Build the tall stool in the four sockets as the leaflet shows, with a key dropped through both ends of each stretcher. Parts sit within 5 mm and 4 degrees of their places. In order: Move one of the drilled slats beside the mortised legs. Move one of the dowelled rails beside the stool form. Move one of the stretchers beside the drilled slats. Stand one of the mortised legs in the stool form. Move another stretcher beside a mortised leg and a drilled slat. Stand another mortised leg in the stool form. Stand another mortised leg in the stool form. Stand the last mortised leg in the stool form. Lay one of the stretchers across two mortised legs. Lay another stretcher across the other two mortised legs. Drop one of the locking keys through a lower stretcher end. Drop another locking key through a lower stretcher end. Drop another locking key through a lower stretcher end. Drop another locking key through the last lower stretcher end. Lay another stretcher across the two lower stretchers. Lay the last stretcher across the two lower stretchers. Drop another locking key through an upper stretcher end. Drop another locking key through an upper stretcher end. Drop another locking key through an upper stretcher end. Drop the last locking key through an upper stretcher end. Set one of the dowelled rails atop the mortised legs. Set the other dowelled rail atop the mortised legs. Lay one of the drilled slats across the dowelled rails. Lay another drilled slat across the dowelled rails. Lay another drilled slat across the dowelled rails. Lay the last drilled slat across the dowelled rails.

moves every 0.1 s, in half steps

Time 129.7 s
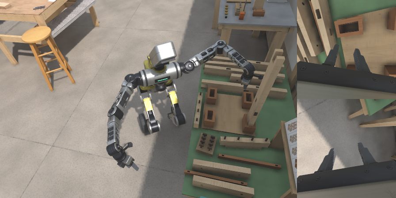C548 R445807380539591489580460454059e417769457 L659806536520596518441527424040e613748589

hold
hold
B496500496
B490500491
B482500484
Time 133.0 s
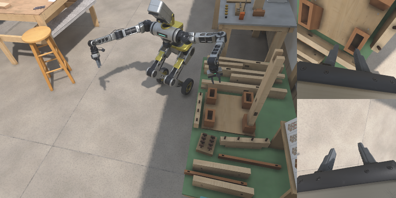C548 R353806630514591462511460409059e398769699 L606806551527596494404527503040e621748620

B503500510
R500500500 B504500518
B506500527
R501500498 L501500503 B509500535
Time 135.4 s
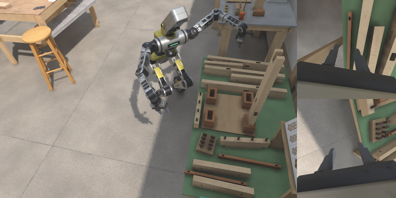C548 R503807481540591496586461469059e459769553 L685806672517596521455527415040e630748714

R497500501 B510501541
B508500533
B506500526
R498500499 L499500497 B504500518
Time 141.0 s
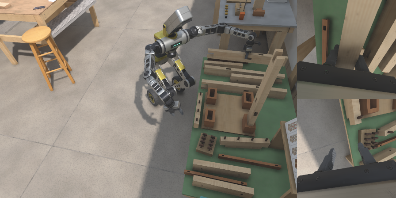C548 R522807477540591500589461478059e474769543 L698828653498600493472493404038e642774699

L479406468475484509500
L478402465473484508500
L478404465473484508500
L479406464474484511500
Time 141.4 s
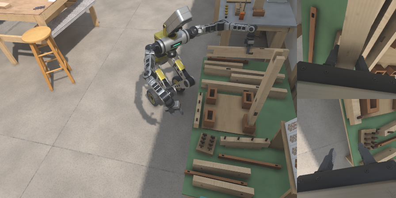C548 R522807477540591500589461478059e474769543 L693808645492596474486473405038e641770702

L478410461475484514500
L478418461475484514500e503488499
L480424462475484514500e499488502
L482428461475484514500
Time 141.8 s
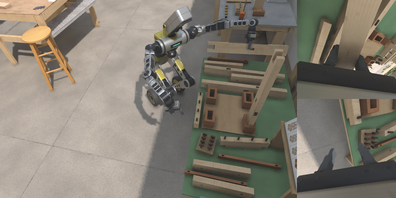C548 R522807477540591500589461478059e474769543 L689794638487590458500457410038e641768702

L482432458475484516500
L481436456474484518500
L480440453474484518500
L482446449474484518500
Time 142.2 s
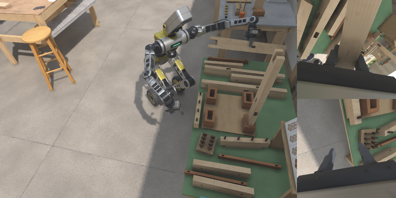C548 R522807477540591500589461478059e474769543 L686781628482578441519443420038e642768700

L484448449475486521500
L485454447476486523500
L487456443476486523500
L486458441478486524500
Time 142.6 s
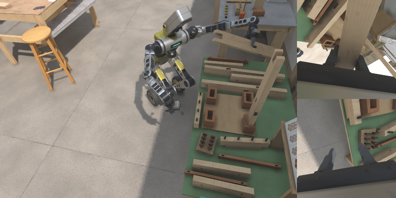C548 R522807477540591500589461478059e474769543 L682771615477562425541436435038e643769696

L487458439477486526500
L487456439479488527500
L489456440481488526500
L490452438480488528500
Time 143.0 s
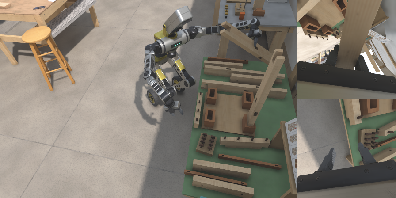C548 R522807477540591500589461478059e474769543 L680764603474547416558438447038e644772689

L491448436480488528500
L490442434482490529500e506498455
L491438432483492527500
L491438432485492528500
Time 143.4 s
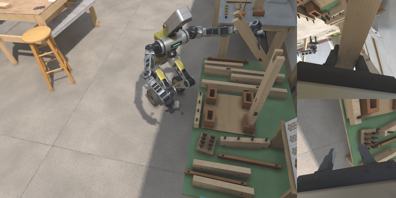C548 R522807477540591500589461478059e474769543 L678752586473529408577449461038e646772679

L490440429487492529500
L491442425487492529500
L490446422488494527500
L489458419489494528500
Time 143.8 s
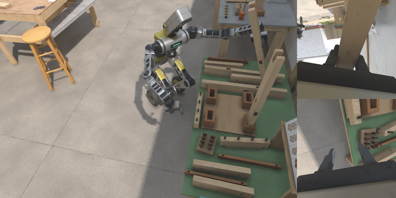C548 R522807477540591500589461478059e474769543 L677741570473516405589466469038e645769665

L487470418491494529500
L488490416492496528500
L489502415492496528500
L487520409495496527500
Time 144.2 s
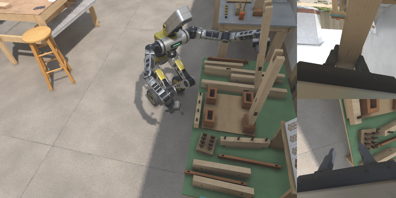C548 R522807477540591500589461478059e474769543 L675741551474505404595486473038e642768651

L486530411497498528500
L488530425499500522500
L493524446499500515500
L494524474
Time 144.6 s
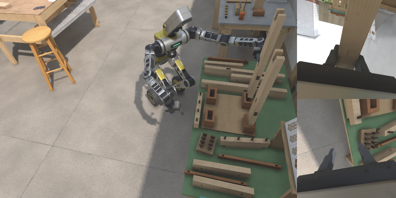C548 R522807477540591500589461478059e474769543 L673748536474501403597500474038e636766637

L497526494
L501522503
L499512502
L497504501
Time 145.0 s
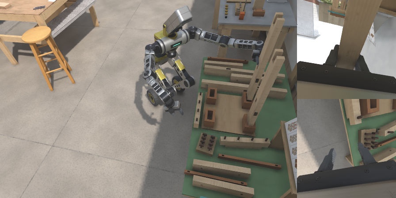C548 R522807477540591500589461478059e474769543 L673753536474501403597500474038e635769637

hold
L499492502497500501500
hold
hold
L497494501497500501500
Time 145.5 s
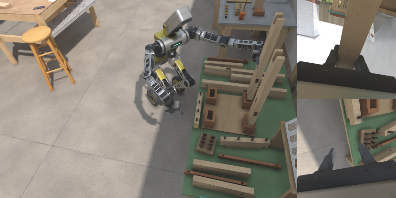C548 R522807477540591500589461478059e474769543 L673753536474501403597500474038e636769637

L497498501
L496502498
L497504496
L495502497
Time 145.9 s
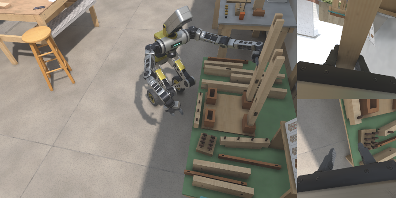C548 R522807477540591500589461478059e474769543 L672755536474501403597500474038e635771637

L498500499
L499502502
L499504502
L499506502
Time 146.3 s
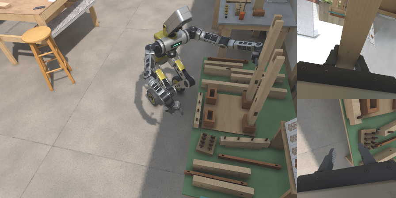C548 R522807477541591500589461478059e474769543 L672756536474500403597500474038e635772637

L498508499
L498504499
hold
hold
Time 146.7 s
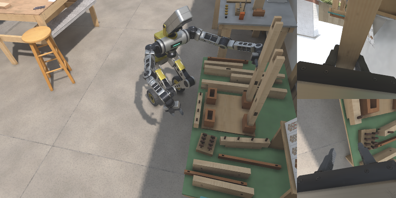C548 R522807477540591500589461478059e474769543 L672758535474501403597500474038e635773637

hold
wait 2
L496490503
hold
hold
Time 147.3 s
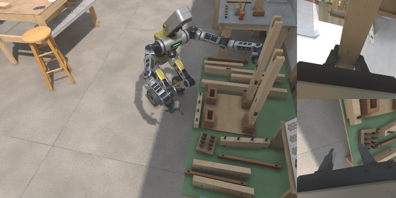C548 R522807477540591500589461478059e474769543 L672757536474501403597499474038e636773638

hold
L499514502498500504500
L499534502
L501548503
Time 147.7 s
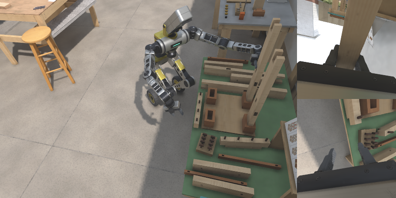C548 R522807477541591500589460478059e474769543 L672762536474500403597500474038e635776638

L501542503e501518507
L499538502
L502538501
L500530500501500503500
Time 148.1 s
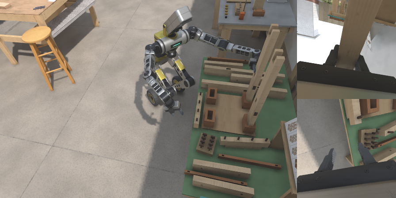C548 R522807477540591500589461478059e474769543 L673772536474500403597500474038e635780639

L499520502
L499512502
L499506502
L500502500
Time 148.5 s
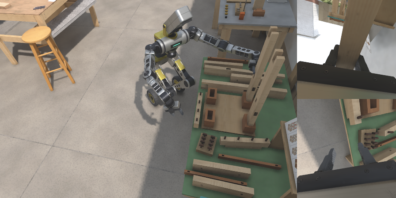C548 R522807477541591500589461478059e474769543 L672775536474500403597500474038e634782639

hold
hold
hold
L499500502499500502514
hold
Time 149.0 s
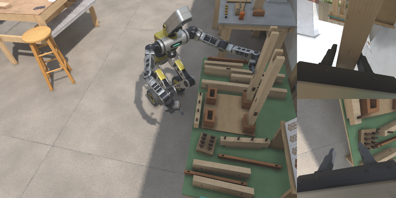C548 R522807477541591500589460478059e474769543 L672775536474499403597500474052e634782639

L500504500
hold
L502504505
L505502516
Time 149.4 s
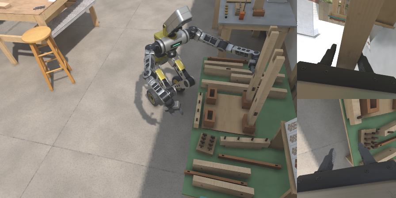C548 R522807477541591500589460478059e474769543 L673776537474499403597501474052e635782639

L511502531
L513500543
L513502552
L514502555
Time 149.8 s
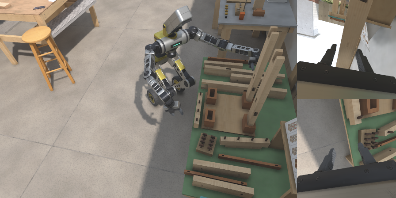C548 R522807477541591500589460478059e474769543 L675776547474499403597501474052e637786648

L511500542
L505498521
hold
hold
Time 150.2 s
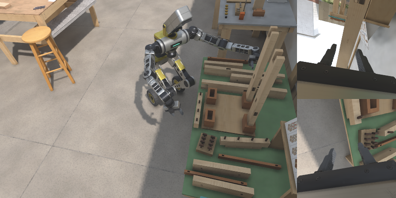C548 R522807477541591500589460478059e474769543 L676776551474499403597501474052e639788653

hold
hold
hold
L501504498
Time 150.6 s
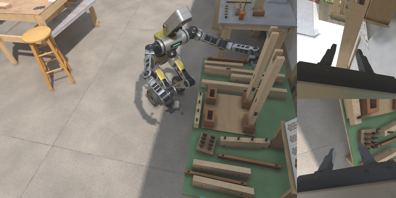C548 R522807477541591500589460478059e474769543 L676776551474499403597501474052e639788653

hold
L501502498
hold
hold
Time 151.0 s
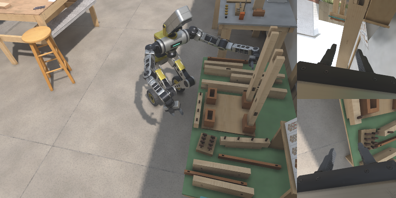C548 R522807477541591500589460478059e474769543 L676776551474499403597501474052e638788652

hold
L501506507504502493500
L501512519509506484500
L501518528512510477500
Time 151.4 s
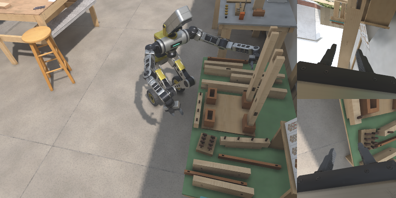C548 R522807477541591500589460478059e474769543 L677778553472505404596495471052e639787653

L500522534512512473500
L499524536513512471500
L499528536514512469507
L499528536516514470500
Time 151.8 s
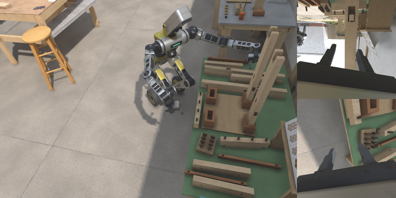C548 R522807477541591500589460478059e474769543 L676783560467519408591479463053e641785657

L499528536515516472500
L499528536515516472500
L498530533515516472500
L498528533515516472500
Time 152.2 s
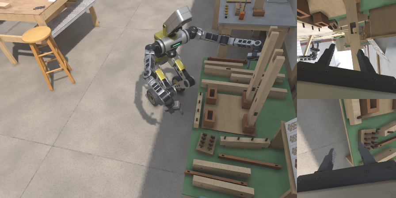C548 R522807477541591500589460478059e474769543 L676790568462539416578465448059e642782659

L498530533515518472500
L498532533514518474500
L500536534514518474500e507488513
L500536534516518475500
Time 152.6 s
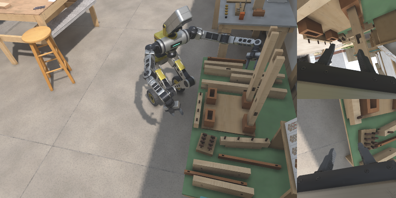C548 R522807477541591500589460478059e474769543 L676797576461556427562457434059e643780662

L500536534516520475500
L499538536516520475500
L499538536516520475500
L502538535517520477500
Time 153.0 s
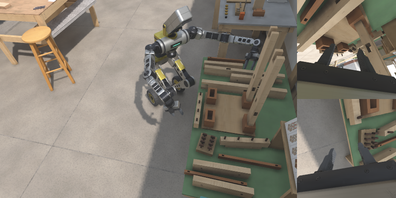C548 R522807477541591500589460478059e474769543 L676805583463571440543455421059e644779664

L503540536517522477500
L504540539517522477500
L506538540517522477500
L508538540517522477500
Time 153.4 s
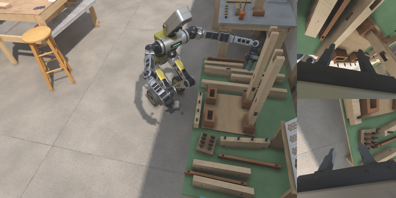C548 R522807477541591500589460478059e474769543 L677813591468583455522460411059e644779666

L510536544517522477500
L512536545517522477500
L514534546517522477500
L513532548519522478500
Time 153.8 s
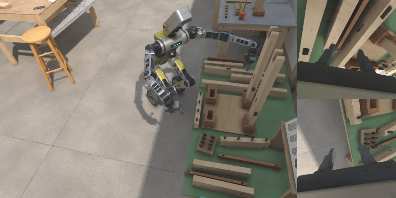C548 R522807477541591500589460478059e474769543 L680821601477593471500470405059e645779670

L514528551519522478500
L516526551519520478500
L515524553519520478500
L512520554520520479500
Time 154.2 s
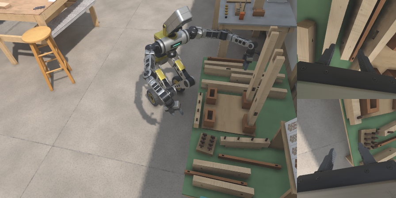C548 R522807477541591500589460478059e474769543 L683826613489599487481485403059e645779676

L510516553519520481500
L509512543517516484500
L505508532514510487500
L502504517508506493500
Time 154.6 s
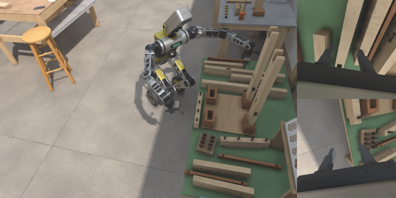C548 R522807477541591500589460478059e474769543 L684829621500600500470499404059e645778681

hold
hold
L500526500
L500552500
